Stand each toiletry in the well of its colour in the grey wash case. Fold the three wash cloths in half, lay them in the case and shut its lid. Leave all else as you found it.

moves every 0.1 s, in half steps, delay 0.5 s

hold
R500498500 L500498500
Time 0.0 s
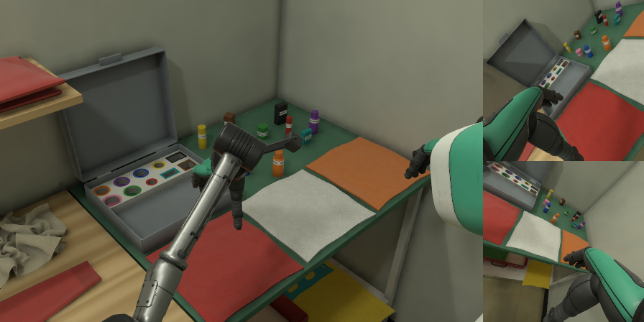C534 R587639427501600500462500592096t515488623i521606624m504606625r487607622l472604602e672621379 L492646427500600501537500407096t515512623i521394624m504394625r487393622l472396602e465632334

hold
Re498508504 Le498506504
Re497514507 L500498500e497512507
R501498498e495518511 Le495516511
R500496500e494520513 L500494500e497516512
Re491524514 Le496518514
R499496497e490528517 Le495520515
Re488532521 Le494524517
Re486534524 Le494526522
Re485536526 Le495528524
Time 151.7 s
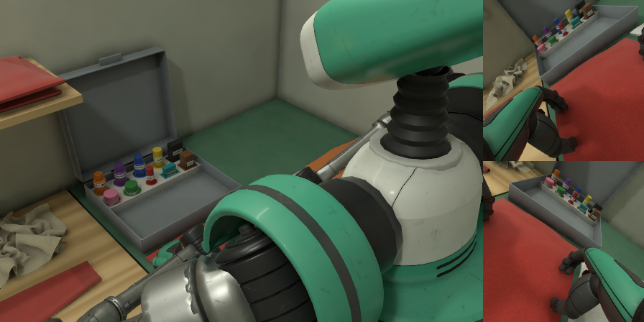C534 R509694454492600496433498575050t514514624i524579626m506580625r490540566l478539559e599612475 L470694423505600507566502425050t515487624i524421626m506421625r490459566l479461559e441628329

Ri500494500m500494499 Lt500495500i500506500
Rt501501500i500494500m500493500 Lt500499500i500506500m500501500
Ri500494499m500499499 Li500506500m500500499
R500506500i500494500 Li500506500
Ri500495500 Li500507500
Ri500496500 Li500507499
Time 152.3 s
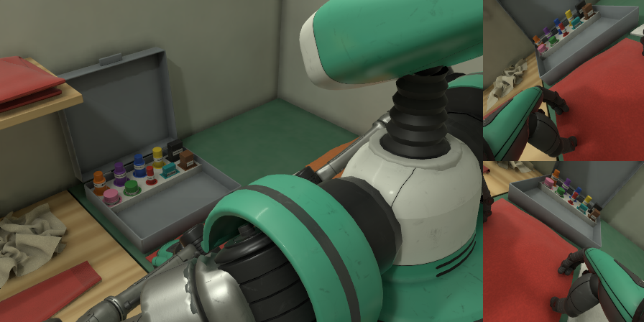C534 R509694454492600496433498575044t514515625i524571626m507578626r490540566l478539559e599611475 L470693423505600508566502425045t515486624i524427626m506423626r490459566l479461559e441628329

Ri500494500 Li500507499
Ri500494500 Li500507499
Ri500494500
Ri500493500 Li499505500
Ri500493499 Li499505500
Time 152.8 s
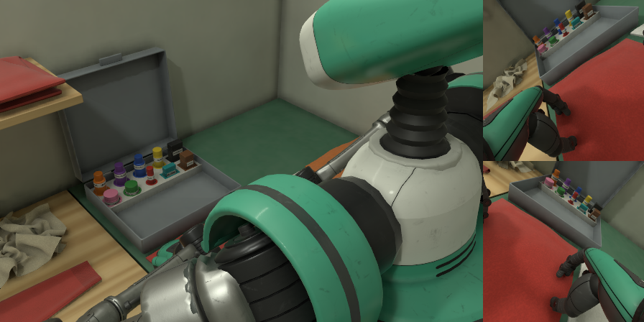C534 R509694454492600496433498575039t514515625i524562626m507576625r490540566l478539559e599612475 L470693423505600508566502425040t515485624i524436626m506423625r490459566l479461559e441628329

Ri500492498 Li500505500
Rt501510499i498494498m500497500 Li500506499
Rt502524495i497491496m499491498r500500498l501500498 Li500506499
Rt504535490i496487494m499485496r500500497 Lt501491499i499503499m500503500
Rt504535489i496487494m499484495l501500497 Lt502477496i497507497m500510498r500500498l500499498
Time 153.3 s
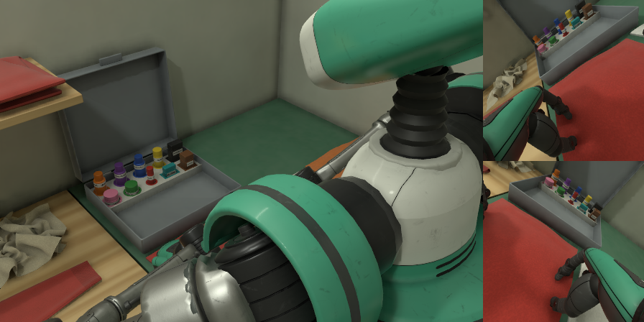C534 R509694454492600496433498575035t514515625i524556627m507576625r490540566l478539559e599612475 L470693423505600508566502425036t515485624i524445625m506423625r490459566l479461559e441628329

Rt503526490i496487493m500488496r500500497 Lt503465491i495513494m500516496r500500497l501500497
Rt503524491i496485493m500492498r500500497l501500498 Lt503466489i496512494m499518495l501499497
Rt503523491m500493499r500500497l500500498 Lt503475490m499514496r500500497l501499498
Rt503524491m500493499r500500497l500500498 Lt504477491m500509498r500500497l500500498
Ri495489494m500492498l500500498 Lt504477491m500507499l500500498
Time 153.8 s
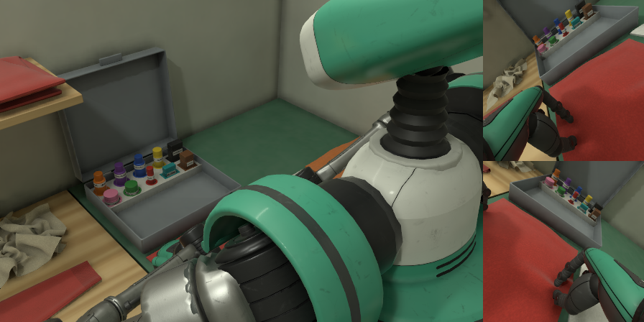C534 R509694454492600495433498575012t515530622i522545623m506569623r490540564l479539558e599612475 L470693423505600508566502425032t515485624i524452625m506423625r490459566l479461559e441628329

Rt504521491m500491497r500501497l500501498 Lt505477490m500507498r500500497l500500498
Rl500501498 Lt505476490m499509497l500499498
R503502504t504521490m499491497 L500500500t505476489r500499497l500499498
R501500503r499501499l500501499 L500496500t505476489m500509496l500499498
R501494503l500501499 L498492499t505476489m500510496r499499498
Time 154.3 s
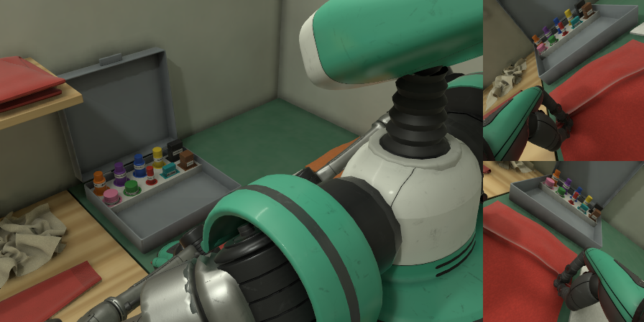C534 R509694454492600495433498574000t514541620i523543623m506558621r490540560l479539555e599612475 L470694423505600507566502425000t514463621i522458623m506441621r490459562l479460555e441628329

R501488503t505521490m500490496r500501499 L500486500l500499499
R502482501r500501499 L500480500r499499499
R500476500t505521490r500502499 L500476500t505476489
R500474500 L500476500r500499499
R500474500 L500476500r500499499
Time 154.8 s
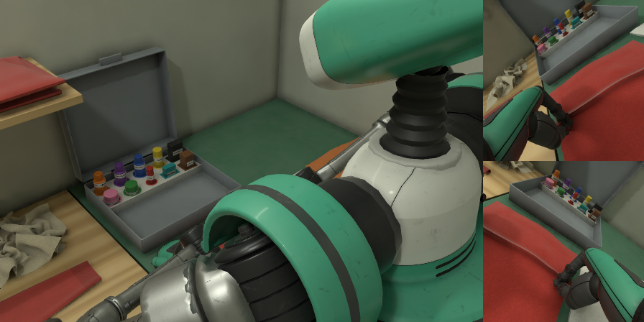C534 R509694454492600496433498575000t514542621i523543623m506558622r490541557l478541552e599612475 L470693423505600507566502425000t514461621i522457623m506442623r491459558l479459552e441628329

R500478500 L500476500m500510495
R502480501 L500480500
R500486500 L500486500
R500490500 L500490500
hold
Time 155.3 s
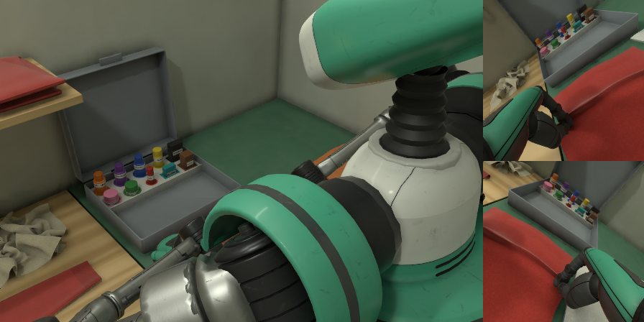C534 R509689454492600496434498575000t514543621i524544623m507558623r490543556l478541551e600609475 L470689423505600507566502425000t513460621i522457623m506442623r490458556l478458551e440626328

hold
hold
hold
R500494500 L499494502
R499486502e499486502 L498486504
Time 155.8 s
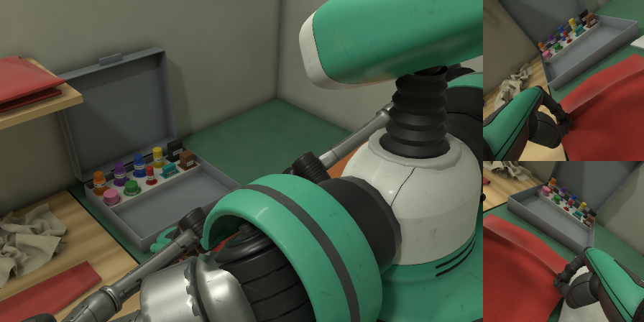C534 R509685454492600496434498575000t514543621i524544623m507558623r490543556l478541551e601608475 L470684423505600507566502425000t513460621i522457623m507442623r490457556l478458551e440625328

R497474505 L497474505
R498466508 L497464507
R498456510 L498456510
R497450512 L497450512
R494446513 L497448512e490478513
R497448512 L495448511
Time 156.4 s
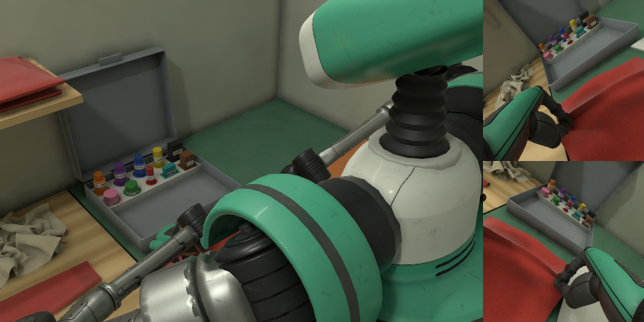C534 R509683455492600496434498575000t514543621i524544623m507558623r490543556l478541551e601606475 L470682424505600507566502425000t513460621i522457623m507442623r490457556l478458551e439625328

R498450510 L495452511
R496458509 L498458510
R497470507 L498470508
R500482504 L498482504
L499492502
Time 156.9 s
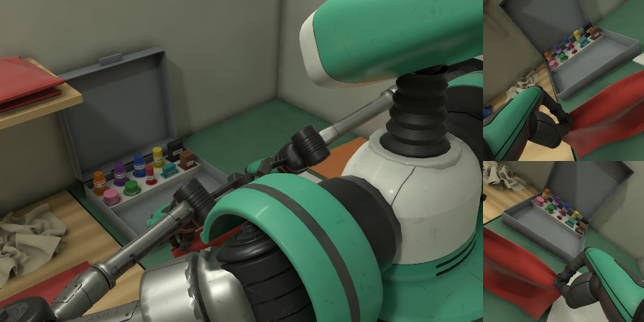C534 R508671458492600496434498575000t514543621i524544623m507558623r490543556l478541551e603601476 L469670426505600508566502425000t513460621i522457623m507442623r490457556l478458551e438621330

R499496502 L500496500
hold
hold
hold
hold
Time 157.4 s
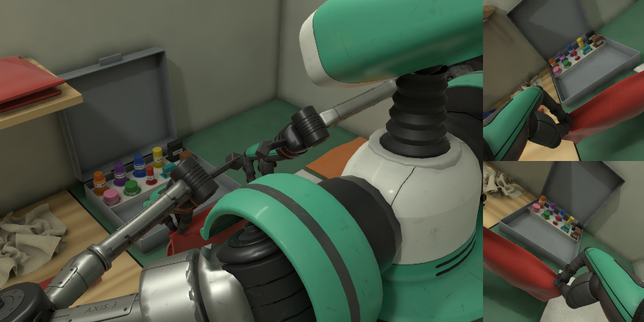C534 R507663459492600496434498575000t514543621i524544623m507558623r490543556l478541551e605597476 L468662428505600507566502425000t513460621i522457623m507442623r490457556l478458551e437618333

hold
hold
hold
hold
hold
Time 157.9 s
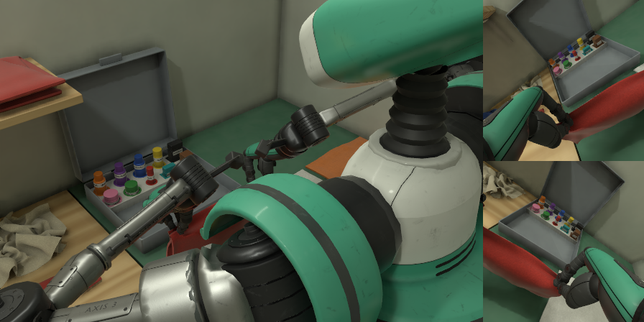C534 R507662460492600496434498575000t514543621i524544623m507558623r490543556l478541551e605597476 L468662428505600507566502425000t513460621i522457623m507442623r490457556l478458551e437618333

hold
hold
hold
hold
hold
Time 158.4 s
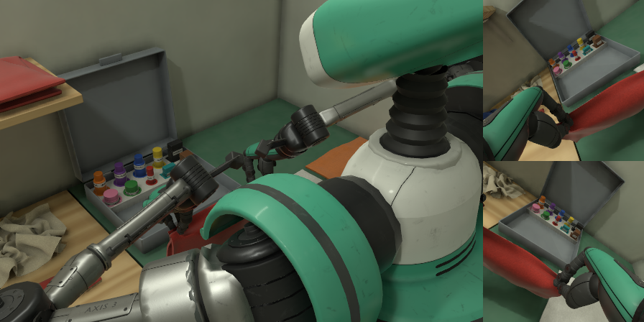C534 R507663460492600496434498575000t514543621i524544623m507558623r490543556l478541551e605597476 L468662428505600507566502425000t513460621i522457623m507442623r490457556l478458551e437618333

hold
hold
hold
hold
hold
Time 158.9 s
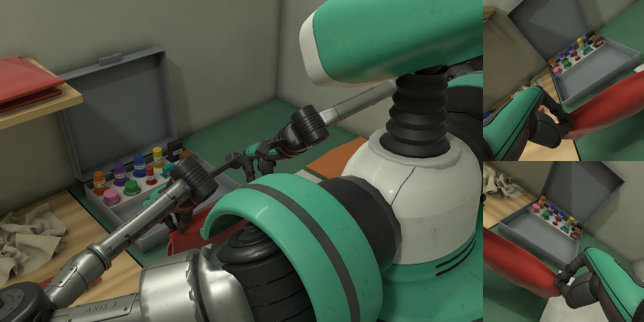C534 R507663460492600496434498575000t514543621i524544623m507558623r490543556l478541551e605597476 L468662428505600507566502425000t513460621i522457623m507442623r490457556l478458551e437618333

hold
hold
hold
hold
hold
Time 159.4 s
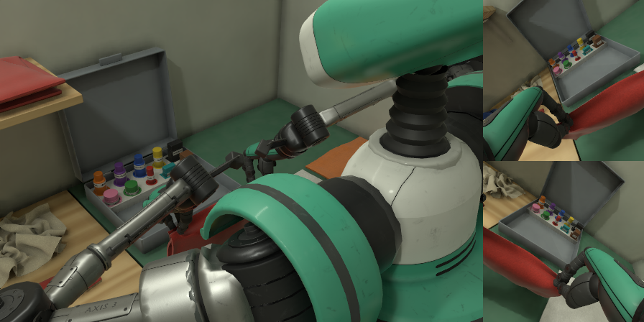C534 R507663460492600496434498575000t514543621i524544623m507558623r490543556l478541551e605597476 L468662428505600507566502425000t513460621i522457623m507442623r490457556l478458551e437618333

hold
hold
hold
hold
R498500504 L496500505
R493500510 L493500510
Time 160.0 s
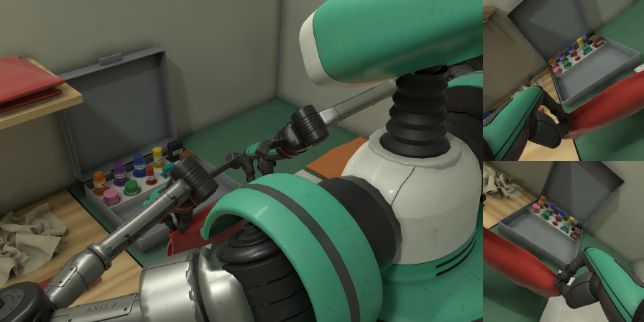C534 R507663460492600496434498575000t514543621i524544623m507558623r490543556l478541551e605597476 L468662428505600507566502425000t513460621i522457623m507442623r490457556l478458551e437618333

R486502520 L488502521
R481504531 L482504529
R475504539 L476504537502500501500
R472504542 L473504543
R471504544501500503500 L471506544e501498527
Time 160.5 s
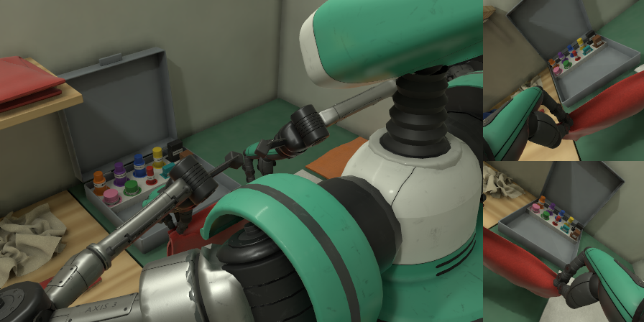C534 R507663460492600496434498575000t514543621i524544623m507558623r490543556l478541551e605597476 L468662429505600507566502425000t513460621i522457623m507442623r490457556l478458551e437618333

R472506546e481496502 L471506544
R470508545 L471508544502500501500
R471508544502500501500 L471508544
R470512541 L470512541503500504500
R469514543503500504500 L471514539
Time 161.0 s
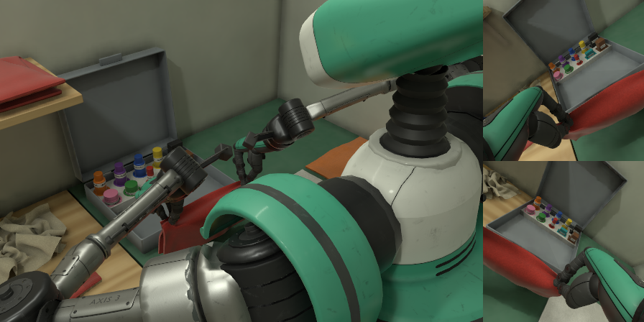C534 R501664469492600496434498575000t514543621i524544623m507558623r490543556l478541551e602597476 L462663438505600508566502425000t513460621i522457623m507442623r490457556l478458551e437619338

R468516540503500504500 L471518539503500504500
R471518539505500504500 L470520537505500503500
R470522537 L468522536505500503500
R470524537505500504500 L469524534505500504500
R468524536505500504500 L469524534505500504500e508504521
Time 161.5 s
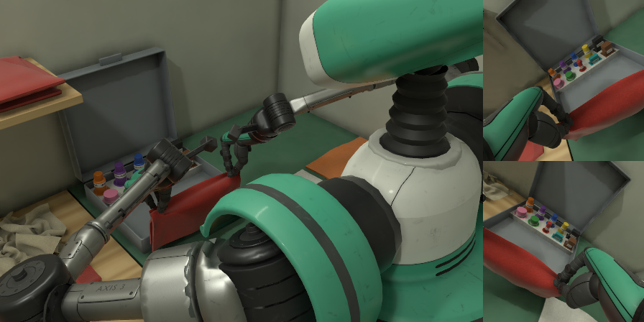C534 R493667481491600496433497575000t514543621i524544623m507558623r490543556l478541551e596597477 L454666449504600509566504425000t513460621i522457623m507442623r490457556l478458551e438619345

R470526535505500504500 L469526534505500504500e508502521
R470526535505500504500 L469524534505500504500
R470526535506502505500 L471526533506500505500
R470528535506502505500 L472528531506500505500
R471528533506500505500 L470528530506500505500
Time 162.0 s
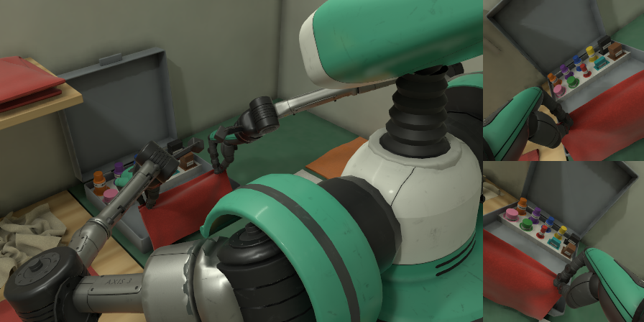C534 R484672491488599499433493574000t514543621i524544623m507558623r490543556l478541551e589600477 L446672459502599511566508425000t513460621i522457623m507442623r490457556l478458551e440622351

R470528535506500505500 L471526533506500505500
R470526535506500505500m499489495 L470524535506500505500
R474522532505500504500 L472522531505500504500
R477516529505500504500 L475516526505498504500
R484512521 L483510518
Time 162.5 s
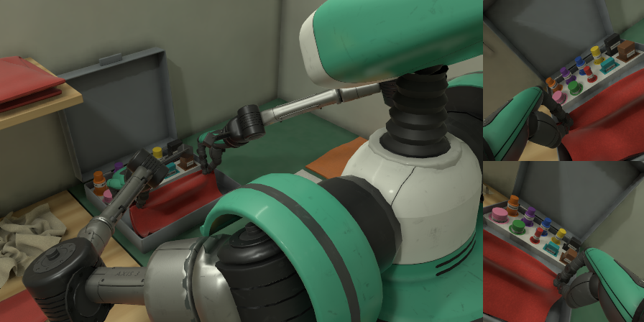C534 R476679500485599504434487574000t514543621i524544623m507558623r490543556l478541551e581605476 L438679468498599516565513425000t513459621i522457623m507442623r490457556l478458551e443623357

R490506513 L490506513504500502500
R496502505
hold
R500498500502500501500
R500498500
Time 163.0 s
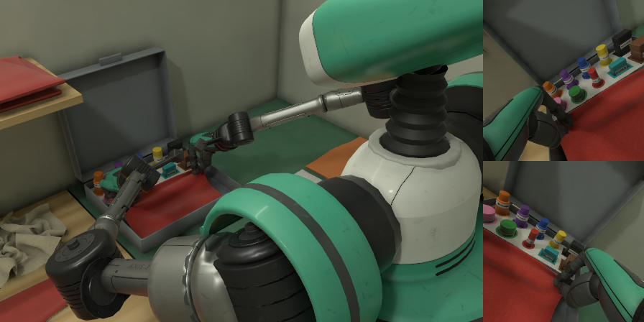C534 R469685509482598507434482573000t514543621i524544623m507558623r490543556l478541551e573610473 L431685476494598519565518426000t513459621i522457623m507442623r490457556l478458551e448626364

hold
hold
R501502498 L501502498
R504504497 L502504496
R504508495498500499500 L503510495498500499500
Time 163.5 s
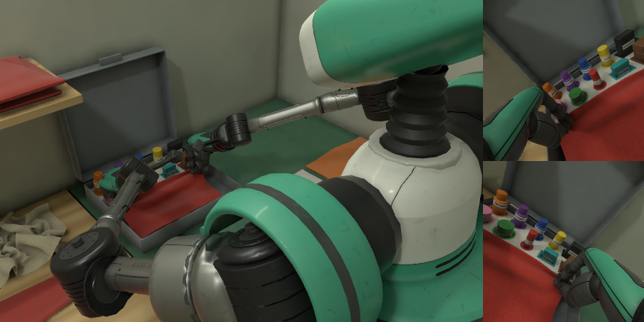C534 R468686510481598508434481573000t514543621i524544623m507558623r490543556l478541551e571611472 L430685478494598521565519426000t513459621i522457623m507442623r490457556l478458551e449626365

R507512494496500498500 L505514494496500498500
R508516493 L506516492496500498500
R508516493497500496500 L506516492496500498500e496498498
R505512494 L505512494e496498498
R504506497 L504506495499500497500
hold
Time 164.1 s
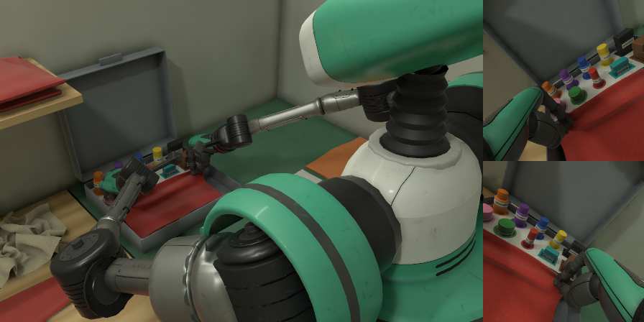C534 R468687509481598508434481573000t514543621i524544623m507558623r490543556l478541551e571611472 L431686477494598520565519426000t513459621i522457623m507442623r490457556l478458551e449627365

R500502500
hold
hold
Rt504520491i495489494 Lt505478490
Rt503512495i497496497m499495497r500499502l500500501 Lt504486495i498503498m499505498r500501502l500501501
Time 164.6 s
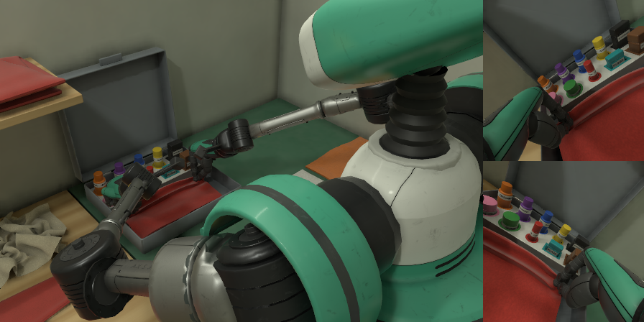C534 R470690508483598506434484573000t514543621i524544623m507558623r490543556l478541551e571612472 L432690475496598518565516426000t513459621i522457623m507442623r490457556l478458551e449627365

Rt502494502i501510502m499505501r500499504l500499503 Lt502503501i502489502m499495501r500501503l501502503
Rt501481504i501522502m500511502r500496507l501498507 Lt501517503i503478502m499489502r500502508l501502507
Rt501478504i501523501m500512502r500498508 Lt501519503i502478501m500489501r500501505l500501504
Rt500482502i500518500m500508501r500499505 Lt500518502i500479500m500491501
Rt500489500i500511499r500501503l500500502 Lt500514501i498483499m500495500r500500502l500500502
Rt500493500i500506500 Lt500511500i498488499r500501503
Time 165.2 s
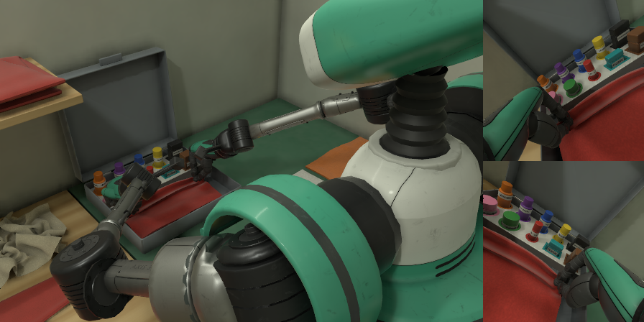C534 R470690508483598506434484573000t514543621i523546624m507559623r490543557l478541552e571612472 L432690475497598518565516426000t514459622i522454624m507441624r490458557l478459552e449627365

Ri500501500r500500501 Lt500506500i499493500m500501500r500500502
Ri500498500 Lt500498500i500495501m500501500r500500502l501500502
Rt500499500i500497500 L500500500t501483498i501505500m500506498r500500499l501500500
Rt500501500 Lt502471493i500513499m500511496r500500497l500500497
Lt503465488i499518497m500514494l501500497
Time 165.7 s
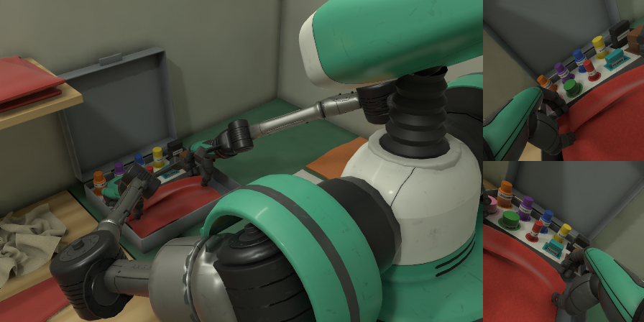C534 R470690508483598506434484573035t515521624i524572625m506571625r490540565l479539559e571612472 L432690475497598518565516426038t515480624i523426624m506427626r490459564l478461558e449627365

Rt500502501 Lt502478492m500510497r500500497l501500497
Rt500507499i499498500m500496499r500500499 Lt500494499i500505500m500505500r500500497l501499498
Rt501516497i499494499m500492498r500500497l500500498 Lt500499501i500501501m500503501l500500498
Rt501519495i499491498m500490497l501500497 Lt500502502m500502501r500500497l500500498
Rt501511498i500494499m500494499r500500497 Lt499503502i500501500l500500498
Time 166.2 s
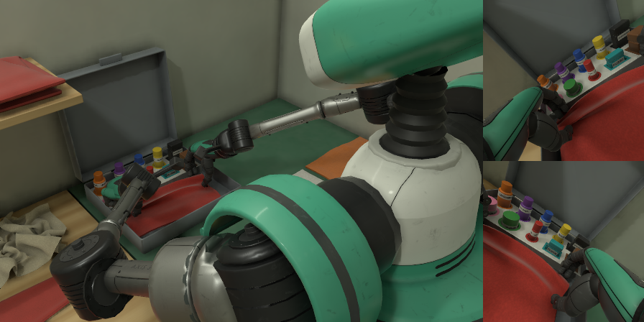C534 R470690508483598506434484573036t515519624i524570625m506571625r490540566l478539559e571612472 L432690475497598518565516426014t516462621i523430624m506436623r490460563l479460557e449627365

Rt500501500i500498500r500500497l501501498 Lt499504502i501500500r500499497l500499498
Rt499495502i500501501m500501501r500500497l501500498 Lt499504502m500501501r500499499
Ri500500501m500500501r500500497l500500498 Lt499504501r500498500l500499500
Rt499496502l500500498 Lt499503501r500499502l500500502
Rt500497501m500500501r500501499 Li500499501r500500503
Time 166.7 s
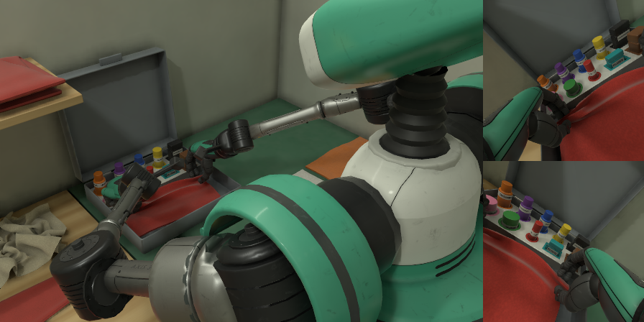C534 R470690508483598506434484573011t516536621i523563624m506562623r490540563l479539557e571612472 L432690475497598518565516426007t517458621i523434624m506438624r490460559l479460554e449627365

Rm500500501r500501500l500501500 Lt500502501m500499500r500501503l501501503
Rr500501502l500500502 Lr500501503
Rt500498500r500500503 Ll500501502
Rt500498501l500499503 Lr500500502l500501502
R501496498r500500502 L500496500
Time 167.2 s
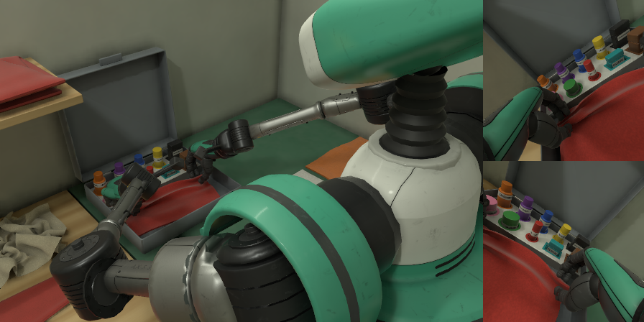C534 R470690508483598506434484573014t515532623i523563625m506561624r490540559l479540554e571612472 L432690475497598518565516426013t515464623i524434624m506438625r490458559l478459554e449627365

R501490498r500500502 L500490500r500500502
R503478499498500499500l500500501 L501478498498500499500l500500501
R503464499496500498500i501500501e506470507 L501464498
R508452497497500496500t500495500i501507501m500507500r499500502l500500502 L508452497497500496500
R518446495497500496500t500494500i500508500m500509500 L520446494495500496500t500506500i500502500m500497500r500500502l500500502
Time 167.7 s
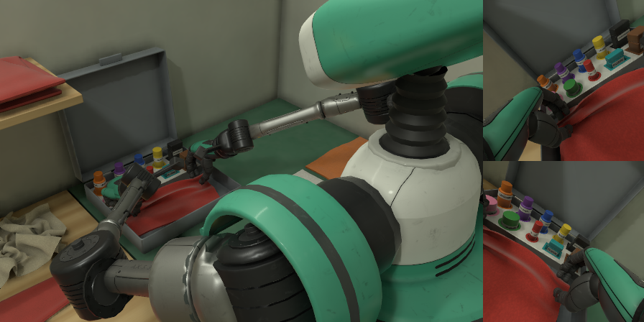C534 R470690508483598506434484573017t515530624i523562625m506562625r491541562l479540556e571612472 L432690475497598518565516426015t516466624i524433625m506438625r490459563l479461557e449627365

R534454489495500496500r500500502 L536454490495500496500t500511500i500497500m500492500
R548462487495500496500 L546464486496500498500
R556472484495500496500i500501500 L553472485495500497500
R557478482495500496500 L556476484495500496500
R557478482 L558478485e495492497
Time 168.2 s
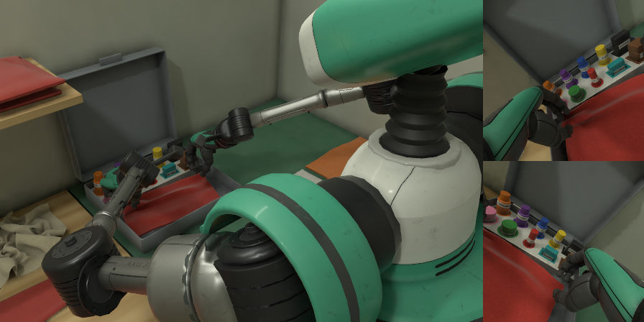C534 R471682507485599504434486574023t515527624i524566626m506565625r490541565l478539559e573607474 L433682475498599516566513426016t515466624i524433625m506437625r490460565l478461558e447624364

R557478482497500496500 L557480482497500496500
R554480483495500496500 L554480483495500497500
R548482487 L549480485
R538486489 L540484490497500496500
R528490493498500499500 L526490492
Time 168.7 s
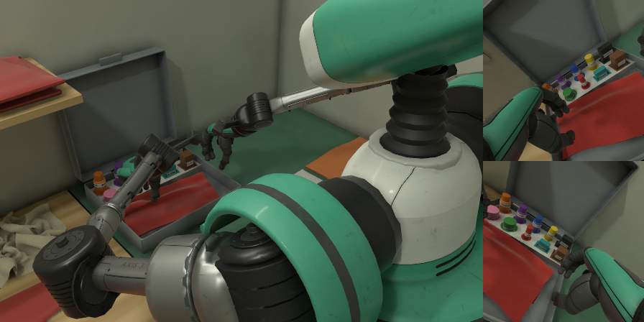C534 R484674503488599501434491574032t515523624i523570625m506571625r490541566l478539559e586601477 L446673471501599513566509426032t515476624i524430625m506430625r490460566l478461560e445622362

R515494496 L513496495
hold
hold
hold
R496500498 L501498498
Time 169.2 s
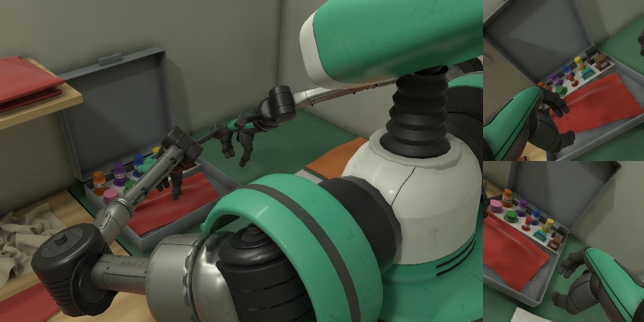C534 R496670499489599499434494575032t515523624i523570625m506571625r490541566l478539559e599598477 L458669467503599511566506426032t515477624i524430625m506430625r490460566l478461560e445622362

R490502498499500497500 L498498495
R483504494 L495500491
R476508491 L493500486
R464510487501500498500 L491498481498500499500
R456512486502500496500 L487498476
R450514483501500494500 L484500473
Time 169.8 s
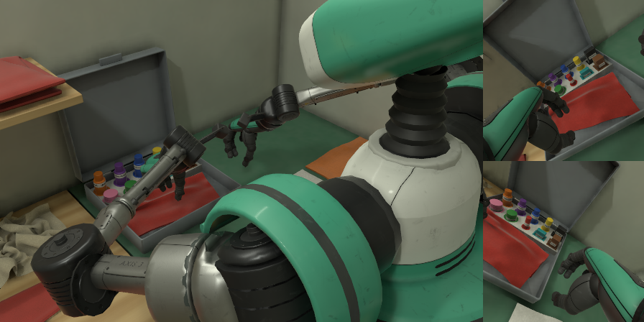C534 R497669499490599498434494575032t515523624i523570625m506571625r490541566l478539559e601597476 L459669467503599510566505425032t515477624i524430625m506430625r490460566l478461560e445622362

R447518482501500494500 L483500470498502499500
R447524482 L483498470
R453530482502500496500 L483496470499500497500
R466540488 L485496471
R477550492501500498500 L485498471498500499500e489488473
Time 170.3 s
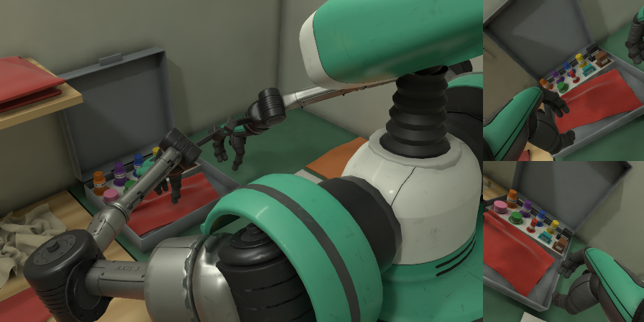C534 R490671497492600498434496575032t515523624i523570625m506571625r490541566l478539559e592598477 L457668463503599510567505425032t515477624i524430625m506430625r490460566l478461560e443621358

R488554497 L487500472496500498500
R495550497 L486498474
R498542499 L490498480
R500532500 L492498485
R500522500 L494498489
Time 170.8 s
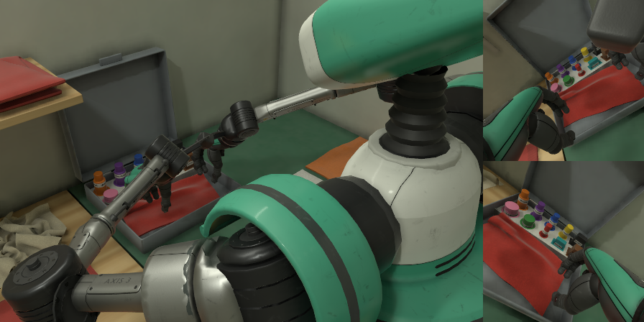C534 R478679493497600499433499574032t515523624i523570625m506571625r490541566l478539559e577602475 L453668455505599509566504425032t515477624i524430625m506430625r490460566l478461560e440621350

R500512500 L497500492
hold
L498500499
Rm500500501
hold
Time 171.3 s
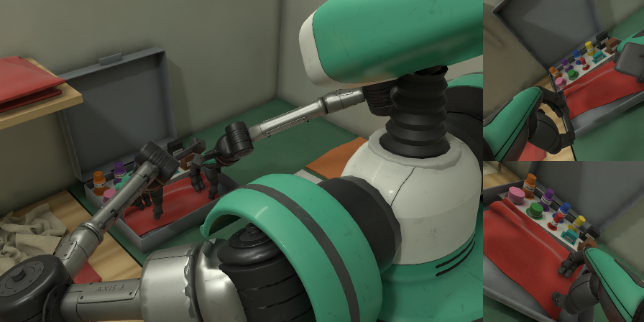C534 R476691492497600499433499574032t515523624i523570625m506571625r490541566l478539559e573609473 L450668449505600508566502425032t515477624i524430625m506430625r490460566l478461560e438619344

Ri501500501
R500502500
R499502502m500501500
R497502507
R495502511i500501500
R494502513
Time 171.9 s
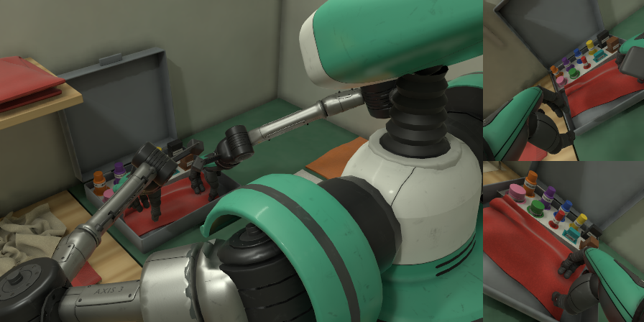C534 R476692492497600499433498574032t515523624i524570626m506570625r490541566l478539559e572609473 L449668448505600507566502425032t515477624i524430625m506430625r490460566l478461560e438619343

R493502514i500502500
R493500514m500502501
R491500514i500502500
R491502514
R491502514
R494502513
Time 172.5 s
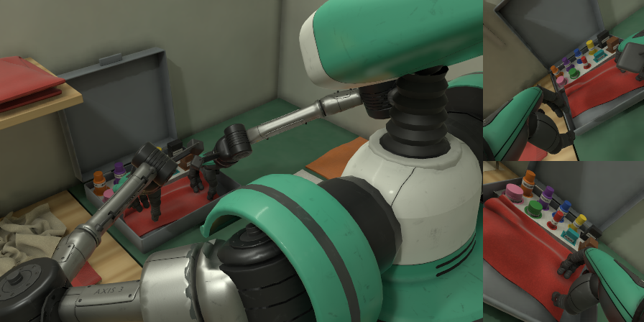C534 R475692495497600499433498574031t515523624i524569626m506570625r490541566l478539559e571609473 L449668448505600507566502425032t515477624i524430625m506430625r490460566l478461560e438619343

R494502513m500502501
R496502509
hold
hold
hold
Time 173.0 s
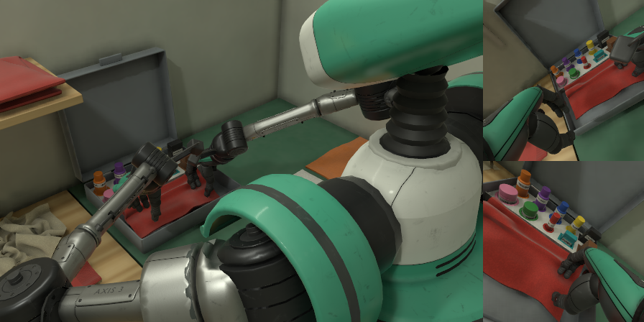C534 R473692498497600499433498574032t515523624i524570625m506570625r490541566l478539559e569610472 L449668448505600507566502425032t515477624i524430625m506430625r490460566l478461560e438619343

R501494503 L505500503
R502482501 L511500505
R500462500e507474508 L519502511
R504446500 L526502515
R522440501i500499500m500499499 L534504518
R543444503499500502500 L538504522
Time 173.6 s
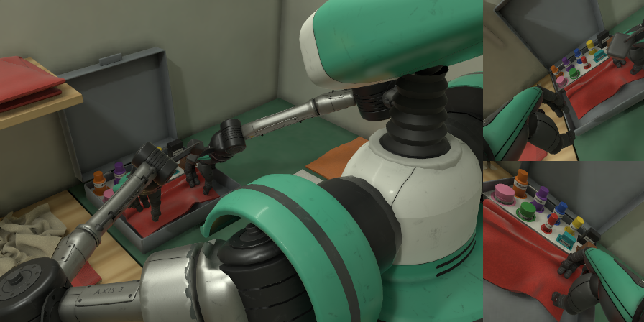C534 R472692500497600499433498574032t515523624i524570625m506570625r490541566l478539559e568610472 L449668448505600508566502425032t515477624i524430625m506430625r490460566l478461560e438619343

R564460506 L540504523
R576480507497500501500 L542502524
R583490508 L540504523e512504535
R583492508497500501500 L540504523e512502535
R583490510 L540504523
